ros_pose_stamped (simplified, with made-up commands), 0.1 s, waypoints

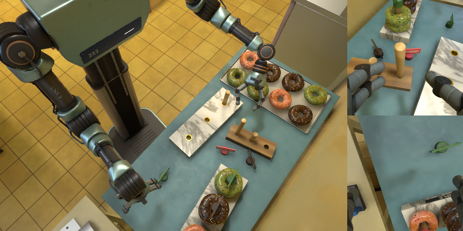R 499 -228 228, 0 0 -100, 0 100 0, 126, tips 0 -75 146, 12 74 147, -12 74 147. L 483 364 207, 36 -68 -64, -88 -47 0, 55, tips 0 37 145, 12 -36 146, -12 -36 146. Base. Camera 694 -202 1190, -35 26 -90, 65 76 -3
right_pose: {position: {x: 0.4993, y: -0.2276, z: 0.2281}, orientation: {x: 0.000, y: -1.000, z: 0.001, w: 0.001}}
right_gripper: {position: 0.1261}
right_thumb: {thumb_x: 0.0000, thumb_y: -0.0749, thumb_z: 0.1456}
right_index: {index_x: 0.0115, index_y: 0.0736, index_z: 0.1467}
right_middle: {middle_x: -0.0115, middle_y: 0.0736, middle_z: 0.1467}
left_pose: {position: {x: 0.4834, y: 0.3637, z: 0.2066}, orientation: {x: 0.777, y: -0.466, z: 0.362, w: 0.220}}
left_gripper: {position: 0.0555}
left_thumb: {thumb_x: 0.0000, thumb_y: 0.0368, thumb_z: 0.1449}
left_index: {index_x: 0.0115, index_y: -0.0358, index_z: 0.1464}
left_middle: {middle_x: -0.0115, middle_y: -0.0358, middle_z: 0.1464}
base: {forward: 0.0000, left: 0.0000, turn_left: 0.000}

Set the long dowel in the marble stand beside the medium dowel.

right_pose: {position: {x: 0.4990, y: -0.2276, z: 0.2282}, orientation: {x: 0.000, y: -1.000, z: 0.000, w: 0.001}}
left_pose: {position: {x: 0.5007, y: 0.3554, z: 0.2102}, orientation: {x: 0.780, y: -0.474, z: 0.347, w: 0.214}}
left_gripper: {position: 0.0553}
left_thumb: {thumb_x: 0.0000, thumb_y: 0.0371, thumb_z: 0.1449}
left_index: {index_x: 0.0115, index_y: -0.0362, index_z: 0.1464}
left_middle: {middle_x: -0.0115, middle_y: -0.0361, middle_z: 0.1465}
base: {forward: 0.0000, left: 0.0004, turn_left: 0.000}
